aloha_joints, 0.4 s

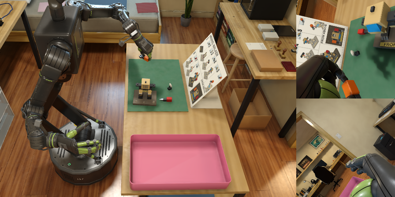R joints -31 11 81 114 115 -57 23, 218 -539 1097, 87 49 4, 49 -87 10, 96, tips 15 -12 123, 21 106 124, 4 106 125, -13 107 122, -28 104 102. L joints 67 39 -72 121 44 -86 28, 461 115 989, 15 33 -93, -76 64 11, 14, tips 14 -29 124, 15 -71 125, 6 -45 63, -10 -43 56, -22 -42 51. Torso joints 467. Base. Camera 383 -1183 1963, 6 69 -72, 100 -4 4
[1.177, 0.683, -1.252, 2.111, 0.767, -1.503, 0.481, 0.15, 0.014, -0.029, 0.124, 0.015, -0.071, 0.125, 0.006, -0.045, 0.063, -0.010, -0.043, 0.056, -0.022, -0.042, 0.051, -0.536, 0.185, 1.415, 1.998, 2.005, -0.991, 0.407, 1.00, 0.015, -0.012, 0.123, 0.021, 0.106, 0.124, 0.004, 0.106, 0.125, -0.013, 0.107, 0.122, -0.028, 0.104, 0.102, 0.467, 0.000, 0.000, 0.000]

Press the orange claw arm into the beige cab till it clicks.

[1.199, 0.604, -1.266, 2.021, 0.855, -1.345, 0.214, 0.01, 0.016, -0.044, 0.120, 0.017, -0.057, 0.122, 0.006, -0.045, 0.063, -0.010, -0.043, 0.055, -0.021, -0.042, 0.051, -0.536, 0.185, 1.415, 1.997, 2.005, -0.991, 0.406, 1.00, 0.015, -0.012, 0.123, 0.021, 0.106, 0.124, 0.004, 0.106, 0.125, -0.013, 0.107, 0.122, -0.028, 0.104, 0.102, 0.467, 0.000, 0.000, 0.000]
